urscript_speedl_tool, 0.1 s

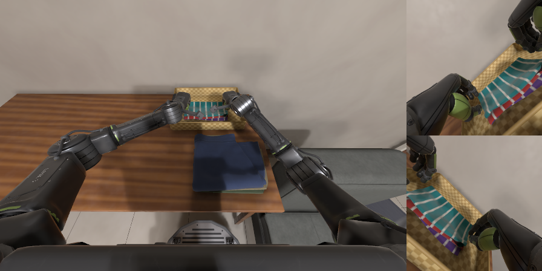R 115 499 569, 3 94 34, -16 -33 93, 0, tips 15 44 123, 21 54 125, 3 50 125, -12 51 122, -28 53 109. L -83 495 569, 0 89 46, -16 46 -87, 19, tips 15 -30 125, 21 -63 125, 4 -64 125, -13 -64 122, -27 -67 109. Base. Head 0 52. Camera 1355, 0 79 61, 100 0 0

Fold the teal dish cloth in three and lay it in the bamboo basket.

speedl(in_tool([-0.010, -0.010, -0.032, -0.01, 0.11, -0.05]), a=5) # right
rq_move(255) # right
set_thumb([-0.006, -0.060, 0.019]) # right
set_index([0.012, 0.055, 0.017]) # right
set_middle([-0.001, 0.046, 0.012]) # right
set_ring([-0.010, 0.049, 0.020]) # right
set_little([-0.011, 0.049, 0.010]) # right
speedl(in_tool([-0.010, -0.001, -0.026, 0.00, 0.00, 0.00]), a=5) # left
rq_move(159) # left
set_thumb([-0.001, 0.112, 0.001]) # left
set_index([0.000, -0.121, 0.000]) # left
set_middle([0.000, -0.119, 0.000]) # left
set_ring([0.000, -0.119, 0.000]) # left
set_little([0.000, -0.118, 0.000]) # left
set_base([0.000, 0.000, 0.00])
set_head([0.00, 0.00])
